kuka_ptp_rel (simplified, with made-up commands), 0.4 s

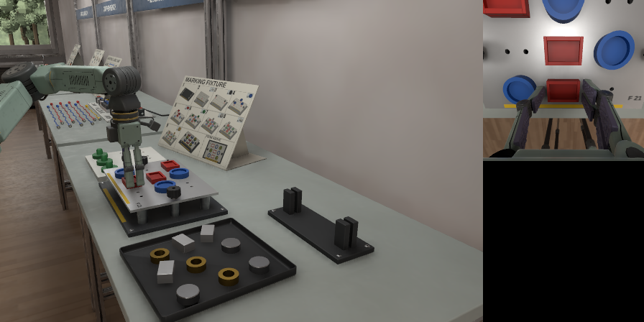R joints -59 109 73 127 65 92 -61, 577 -59 940, 0 0 -100, -18 -98 0, 65. Torso joints 614. Base. Camera 179 -1015 1305, 59 74 -31, 78 -63 0

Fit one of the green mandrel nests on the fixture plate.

PTP_REL {A1 -6.04, A2 0.30, A3 -5.58, A4 -3.79, A5 -3.32, A6 5.61, A7 7.28}
